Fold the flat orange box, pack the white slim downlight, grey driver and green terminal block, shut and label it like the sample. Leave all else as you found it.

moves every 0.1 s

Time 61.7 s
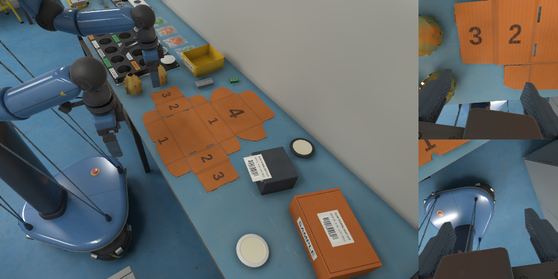C550 R435650375500600500525500403094e358614374 L449662462500600500525500403094e370607473

R500500500500500500466 L500500500500500500460
R494498510500491498500 L501494502499508498460
R486494526499478494500 L502485506497519494460
R481491535498470493500 L502480509496526491500
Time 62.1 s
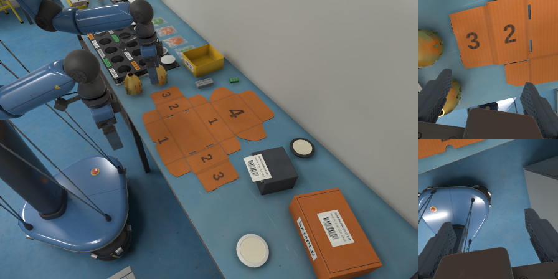C550 R431649382506600499546497411088e353613373 L450658464505600496506496400090e368608474

R479491535498468496500 L502480510496528491500
R480492534498467497500 L503480509497528491460
R483493533498467497500 L504481508497529491460
R484493533499468497500 L505482508496529491466
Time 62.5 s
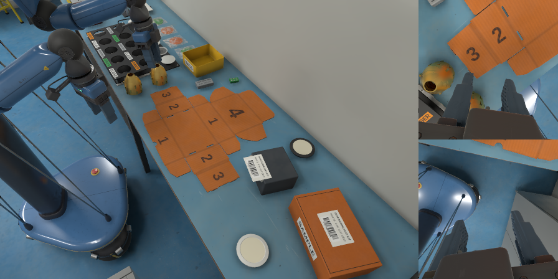C550 R423645397512599499582490444060e347612368 L451649468516598486462493408032e364609477

R483493532499468497500 L504482508496528492500
R482493532499467496500 L503481508497528492500
R482493533499467496500 L503480508496529491500
R482492534499468496500 L503480509496529491500
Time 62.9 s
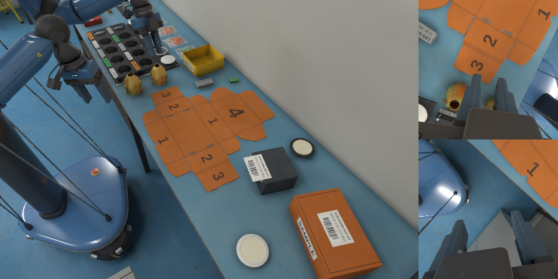C550 R415642412517599504598484491060e347612362 L453641471519594472426495433020e365609481

R482492534499468496500 L504480509496528491500
R482492535499468496500 L503485506497521493500
R481492537498468496500 L501494503
R485494527499476497500
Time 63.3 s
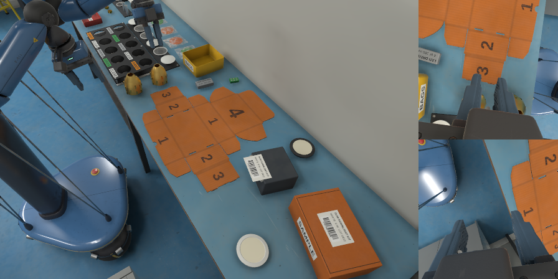C550 R407638427520597510590478537060e352612360 L454636474519591464412500453020e368608483

R493497512500489499500
hold
hold
hold
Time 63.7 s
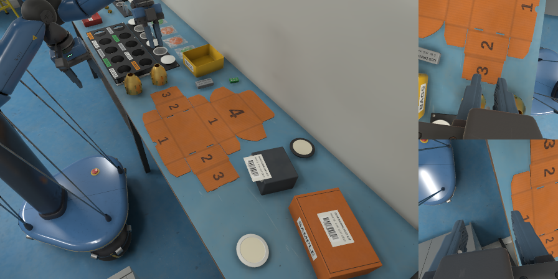C550 R406638428520597511588477542060e353613361 L454636474519591464412500453020e368608483

hold
hold
R500500500 B504496500
B511490500
